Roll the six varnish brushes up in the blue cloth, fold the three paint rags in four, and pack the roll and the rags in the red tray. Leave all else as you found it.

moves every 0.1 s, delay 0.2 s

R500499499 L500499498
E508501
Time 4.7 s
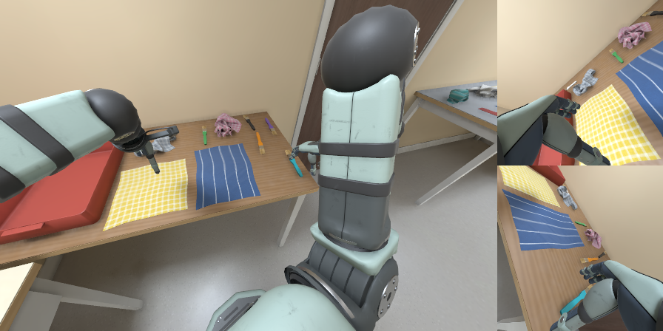C546 R549606352500600500441500581081t513490603i518589604m503590605r489590602e534512303 L430583334500600500559500419081t513510603i518411604m503411605r489410602e434522248 E463546

E528502
E557504
E588506
E617508
E638510
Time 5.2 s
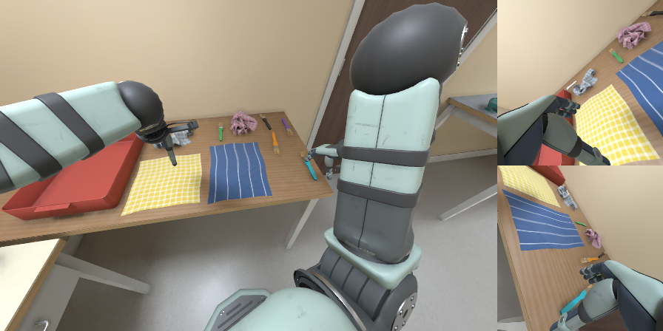C547 R567606343500600499454501589081t513490603i518589604m503590605r489590602e545512297 L447583344500600499547500412081t513510603i518411604m503411605r489410602e437522258 E472547

E651511
E654511
E648510
E633509
E610508
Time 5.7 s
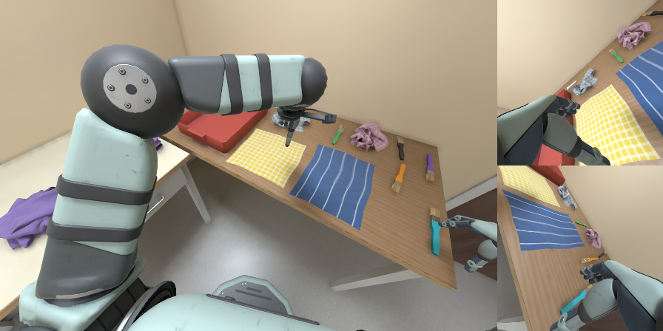C550 R628605265500600500528501596081t513490603i518589604m503590605r489590602e580511248 L542582349499600500472500404081t513510603i518411604m503411605r489410602e475520294 E516550

E579506
hold
R498499500
hold
hold
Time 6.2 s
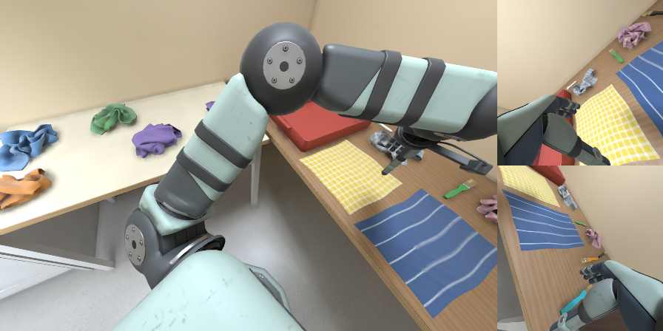C552 R630604201500600500570501571081t513490603i518589604m503590605r489590602e579510208 L593581316499600500430500429081t513510603i518411604m503411605r489410602e509520298 E544552

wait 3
E498500
E484501
E457502
E424503
E393504
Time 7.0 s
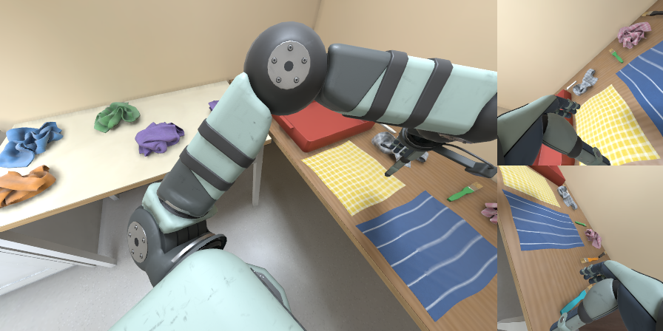C552 R630604202500600500570501571081t513490603i518589604m503590605r489590602e579510209 L593581316499600500430500428081t513510603i518411604m503411605r489410602e508520298 E544552

E369505
E355506
E351506
E358506
E375505
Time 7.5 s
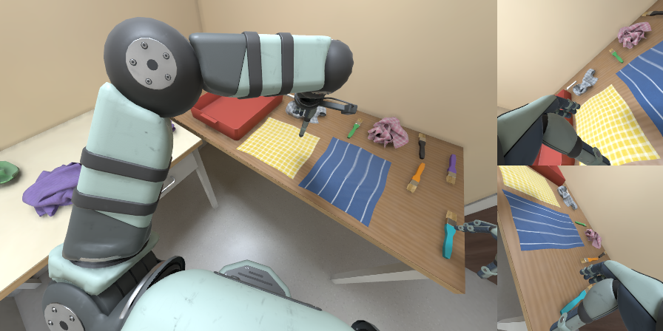C554 R624604277500600500520501598081t513490603i518589604m503590605r489590602e578509255 L532581353499600500480500402081t513510603i518411604m503411605r489410602e470519292 E511553

E402504
E436503
hold
hold
hold
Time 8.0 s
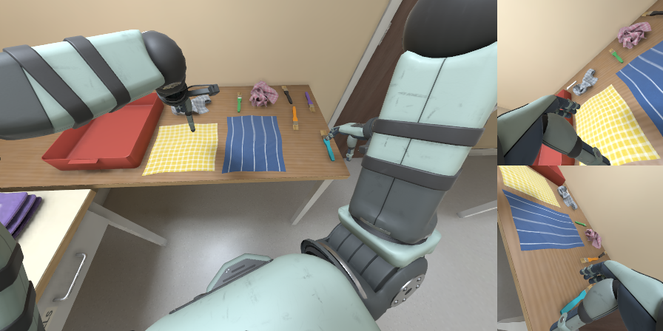C555 R572603342500600499458501591081t513490603i518589604m503590605r489590602e548509297 L452580348500600499542500409081t513510603i518411604m503411605r489410602e439519263 E475555

hold
hold
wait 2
B503498500
B509492500
B518484500
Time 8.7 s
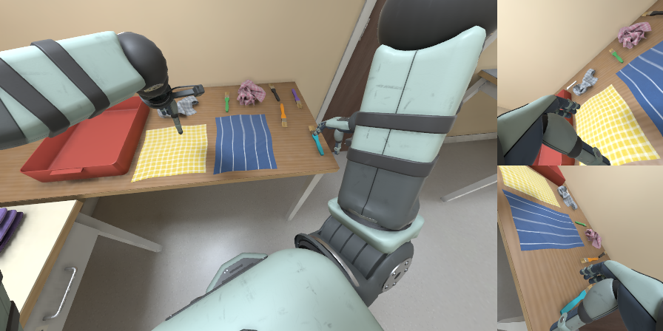C555 R567603345500600500454500589081t513490603i518589604m503590605r489590602e544509299 L447580346500600499547500412081t513510603i518411604m503411605r489410602e437519260 E472555

B528477500
B536471499
B542466499
B546462500
B548460500
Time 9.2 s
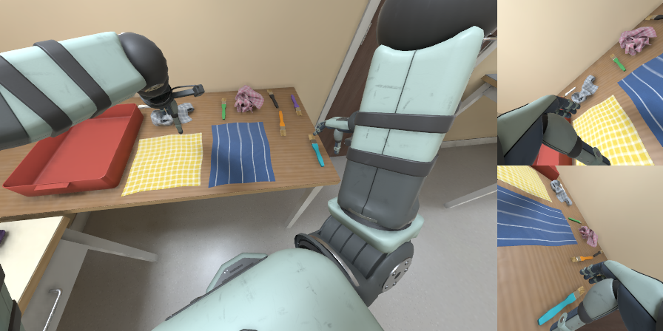C555 R567603346500600500454501589081t513490603i518589604m503590605r489590602e544509297 L446580346500600499547500412081t513510603i518411604m503411605r489410602e437519258 E472555

B549459500
B548460499
B544463499
B540467500
B534472500
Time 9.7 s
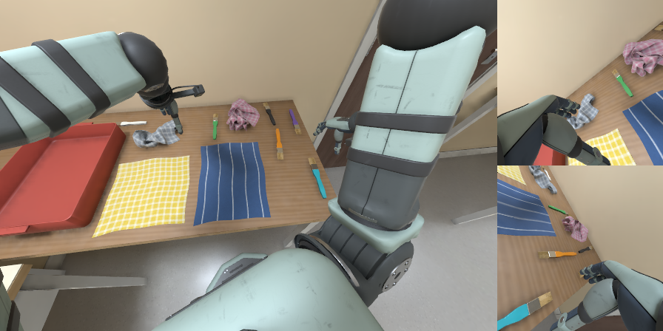C555 R567603345500600499454501589081t513490603i518589604m503590605r489590602e544509296 L447580346500600499547499412081t513510603i518411604m503411605r489410602e437519256 E472555

B526479500
L499499497 B517486500
B508493500
hold
hold
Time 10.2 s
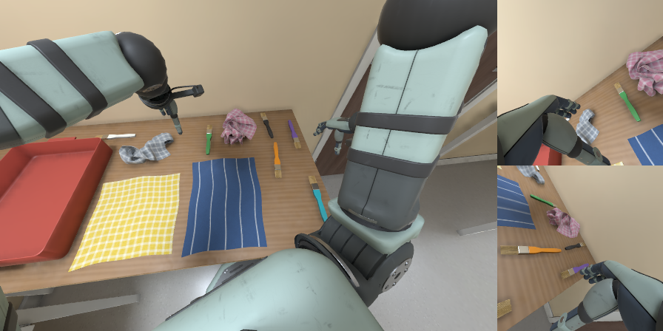C555 R567603344500600499454501589081t513490603i518589604m503590605r489590602e544508297 L446580345500600499547499412081t513510603i518411604m503411605r489410602e437518257 E472555

hold
hold
hold
hold
hold
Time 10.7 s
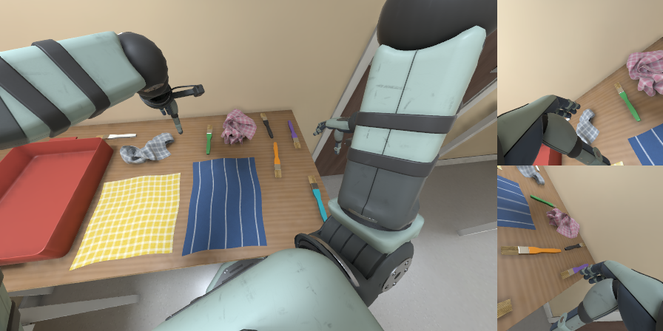C555 R567603345500600499454501589081t513490603i518589604m503590605r489590602e544509299 L447580346500600499547500412081t513510603i518411604m503411605r489410602e437519260 E472555

hold
hold
R488500503500495500500t500501500i500499500m500499500r500499500
R477500507500489500500t500504501i500496501m500496500r500496500
R472500508500487500500t500507501i500493501m500493500r500493500
